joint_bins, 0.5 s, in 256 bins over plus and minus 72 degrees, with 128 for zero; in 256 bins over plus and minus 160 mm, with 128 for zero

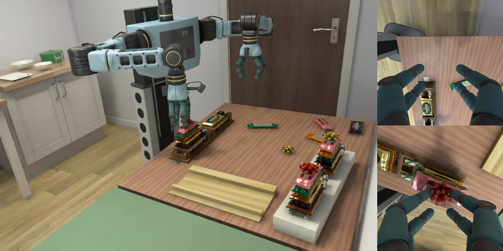R joints 97 70 -96 113 -87 89 -84, 436 -295 123, 0 1 -100, 61 -80 0, 31, tips 19 -23 131, 19 24 130, -19 19 130, -19 -19 130. L joints 85 46 -74 118 -87 102 86, 403 140 170, 0 0 -100, 97 24 0, 53, tips 18 34 131, 19 -35 131, -19 -35 131, -19 34 131. Torso joints 643. Base. Camera 1193 -928 544, -69 60 -41, 68 72 -8

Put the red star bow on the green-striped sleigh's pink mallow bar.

128 128 128 128 128 128 128 101 128 120 129 128 137 129 128 135 129 128 121 129 128 128 128 128 128 128 128 121 128 128 128 128 128 128 128 128 128 128 128 128 128 128 128 128
